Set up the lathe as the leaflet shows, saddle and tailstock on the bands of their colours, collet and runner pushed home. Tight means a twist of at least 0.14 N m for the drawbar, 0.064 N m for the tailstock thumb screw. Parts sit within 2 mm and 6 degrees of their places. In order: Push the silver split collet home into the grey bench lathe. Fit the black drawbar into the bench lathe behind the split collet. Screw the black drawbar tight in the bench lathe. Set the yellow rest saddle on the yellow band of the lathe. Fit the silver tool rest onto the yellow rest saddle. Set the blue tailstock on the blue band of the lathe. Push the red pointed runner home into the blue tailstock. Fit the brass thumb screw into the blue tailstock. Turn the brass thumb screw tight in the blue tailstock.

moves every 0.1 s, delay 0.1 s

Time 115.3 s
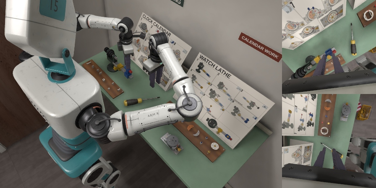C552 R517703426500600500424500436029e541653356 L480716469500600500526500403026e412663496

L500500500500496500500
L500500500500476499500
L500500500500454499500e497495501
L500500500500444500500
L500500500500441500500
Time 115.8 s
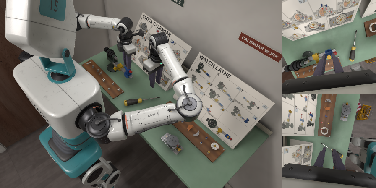C552 R517703426500600500423500436029e541653356 L480716469500600500558500419026e411662496

L500500500499441500500
L500500500499442500500
L500500500500442500500
L500500500500441500500
L500500500500441500500
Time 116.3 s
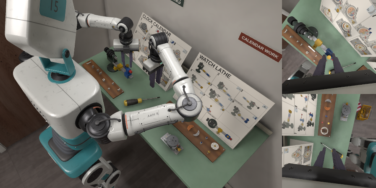C552 R517703426500600500424500436029e541653356 L480716469500600500596500527026e411660496

L500500500500442500500
L500500500500442500500
L500500500500442500500
L500500500500441500500
L500500500500441500500
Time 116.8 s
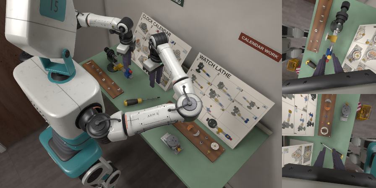C552 R517703426500600500424500436029e541653356 L480716469500600500530500595026e411660496

L500500500500442500500
L500500500500442500500
L500500500500441500500
L500500500501441500500e498492500
L500500500501442500500
